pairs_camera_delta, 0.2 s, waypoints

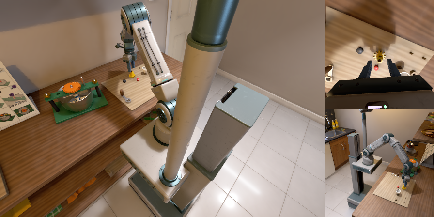R -226 -290 1052, -5 67 74, 32 -69 65, 45. Base. Camera 678, 6 -67 -74

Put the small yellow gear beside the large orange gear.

position x=-3 y=+25 z=+28 | base forward=+0 left=+0 turn_left=+0.0
